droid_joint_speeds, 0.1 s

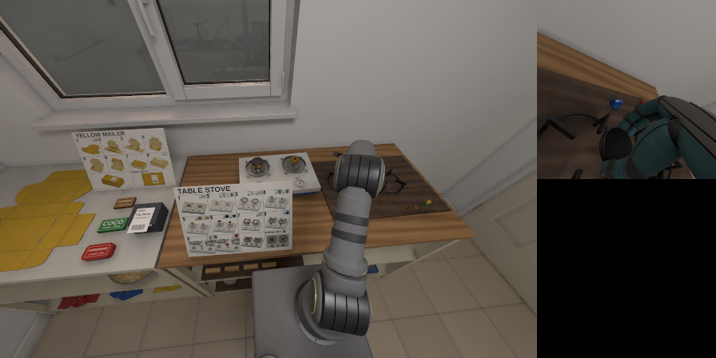R joints 14 42 -20 82 5 21 14, 568 -291 156, 1 -2 -100, 73 -68 2, 40, tips 13 11 105, 20 63 105, 6 64 105. Torso joints 585. Base. Head -6 49. Camera 18 150 755, 66 -7 -75, -10 -100 0

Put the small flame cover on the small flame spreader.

[-0.14, 0.09, 0.27, -0.23, -0.03, 0.09, -0.19, 0.69, 0.000, 0.000, 0.000, 0.000, 0.000, 0.000, 0.000, 0.000, 0.000, 0.000, 0.000, 0.000, 0.00, 0.00, 0.00]
